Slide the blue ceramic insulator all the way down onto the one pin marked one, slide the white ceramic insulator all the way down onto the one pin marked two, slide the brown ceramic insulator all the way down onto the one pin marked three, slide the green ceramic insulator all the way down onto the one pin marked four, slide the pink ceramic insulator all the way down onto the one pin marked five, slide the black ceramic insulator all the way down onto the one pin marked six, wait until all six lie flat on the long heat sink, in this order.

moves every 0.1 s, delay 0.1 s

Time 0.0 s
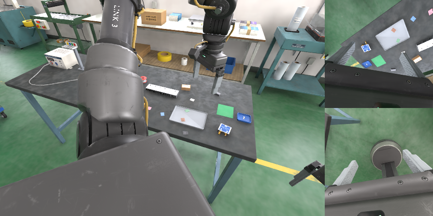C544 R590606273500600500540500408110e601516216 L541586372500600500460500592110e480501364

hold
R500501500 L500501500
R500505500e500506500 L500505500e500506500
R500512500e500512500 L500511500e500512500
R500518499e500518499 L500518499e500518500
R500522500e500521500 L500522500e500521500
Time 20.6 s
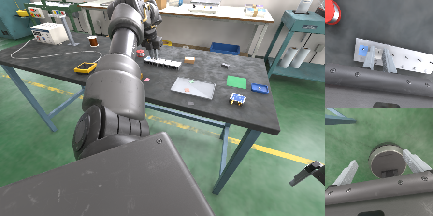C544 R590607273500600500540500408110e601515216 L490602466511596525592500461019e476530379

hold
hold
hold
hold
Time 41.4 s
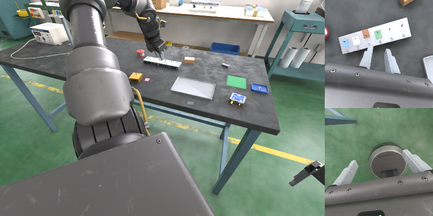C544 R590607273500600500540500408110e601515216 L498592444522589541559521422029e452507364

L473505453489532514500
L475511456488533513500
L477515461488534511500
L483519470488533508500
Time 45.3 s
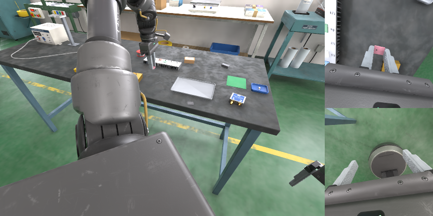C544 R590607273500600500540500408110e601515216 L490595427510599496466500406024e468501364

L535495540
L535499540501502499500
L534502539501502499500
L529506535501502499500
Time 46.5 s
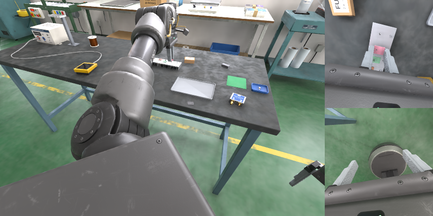C544 R590607273500600500540500408110e601515215 L513599453509599495460500408024e494536380

L499499499
hold
hold
L500501500
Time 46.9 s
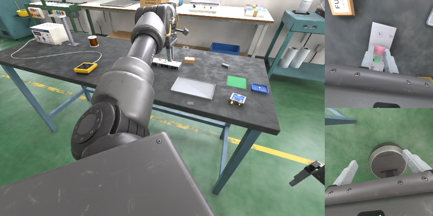C544 R590607273500600500540500408110e601515216 L513599453510599496460500408024e494536380

hold
L500502500
L500502500
L500502500
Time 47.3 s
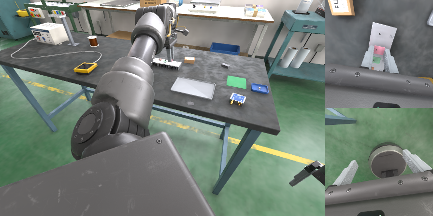C544 R590607273500600500540500408110e601515216 L513600453509599496460500408024e494536380

L500502500
L500504500
L500505499
L500505499
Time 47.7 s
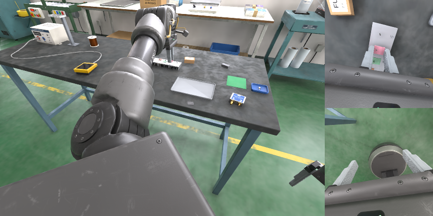C544 R590607273500600500540500408110e601515216 L513601453509599496460500408024e494537380

L500503500
L500502500
hold
hold
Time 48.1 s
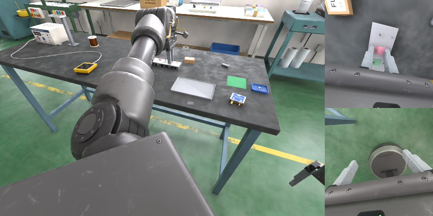C544 R590607273500600500540500408110e601515216 L513603453509599495460500408024e494537380

hold
L500499499500500500515
L500499500500500500510
hold
L500500500
hold
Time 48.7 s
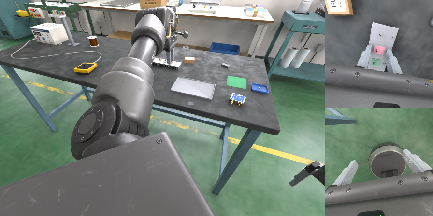C544 R590607273500600500540500408110e601515216 L513602453509599495460500408039e494537380

hold
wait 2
L501491496500498500500
L502482490500496500500
L506478475501495500500
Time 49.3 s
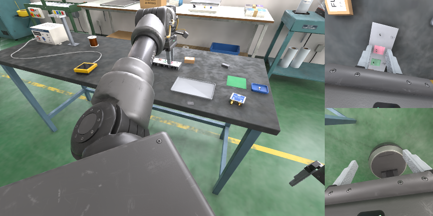C544 R590607273500600500540500408110e601515215 L513602453510599495461499408034e494536379

L509480460501494500500
L510484449500494500500e483442476
L510489446499494501500
L510494446499495501500
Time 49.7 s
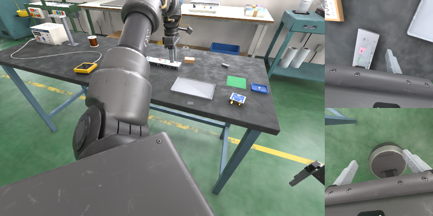C544 R590607273500600500540500408110e601515216 L516594439511599497469501405034e490514372

L511496446499495501500
L512497445499496500500
L512499445499496500500
L512501445499496500500
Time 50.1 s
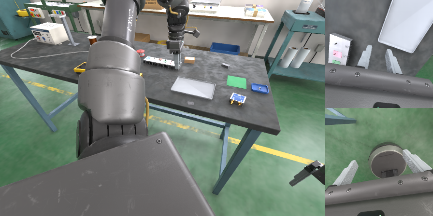C544 R590606273500600500540500408110e601515216 L520592418510599498475501403034e480500364

L512502446499496500500e480490491
L512503446499496500500e479498496
L512505446499495500500e483499498
L511508447500495500500e491498497
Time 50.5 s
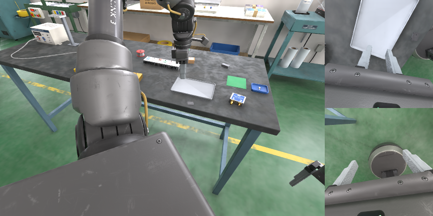C544 R590606273500600500540500408110e601515216 L525593396510599498481500402034e471495360

L511510448500494500500e495502501
L510513455499494500500e496510508
L508515465499494500500e501511510
L504517478499496500500e505509508
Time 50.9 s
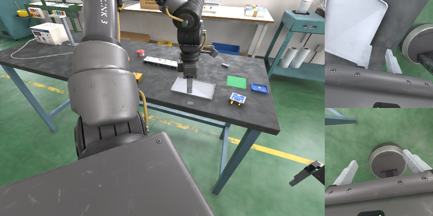C544 R590607273500600500540500408110e601515216 L529597375510599500489501401034e468496360

L502515489500497500500
L501509496
hold
hold
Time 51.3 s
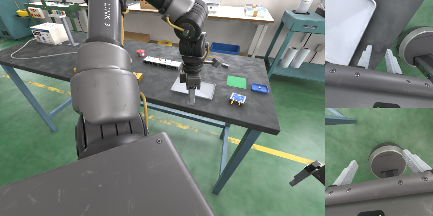C544 R590606273500600500540500408110e601515216 L530602369510599500494501400034e470499362

hold
hold
L500505500
L500510500
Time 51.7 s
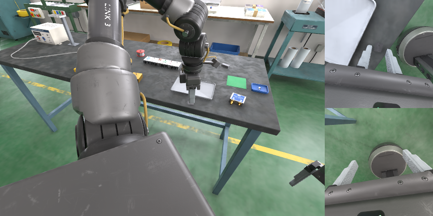C544 R590606273500600500540500408110e601515216 L530603369510599500494500400034e470499363

L500512500
L501510500
L500507500
L500505500
